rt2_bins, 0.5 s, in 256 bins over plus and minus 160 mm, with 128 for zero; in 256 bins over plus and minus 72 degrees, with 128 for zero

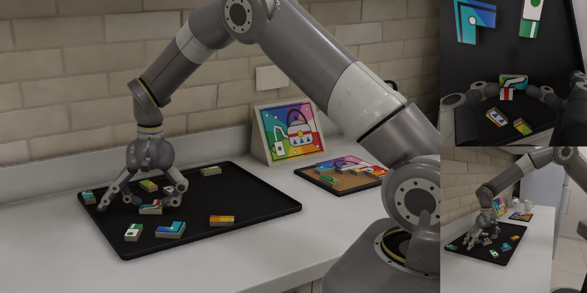R 707 -84 21, 3 2 -100, 84 54 4, 46, tips 0 -36 158, 30 113 166, 0 33 160, -30 116 165. Base. Camera -93 733 562, 55 -76 -33, -81 -58 -1

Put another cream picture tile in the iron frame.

0 122 118 145 128 128 125 203 128 128 128 128 126 129 128 128 128 128 124 131 128 128 128
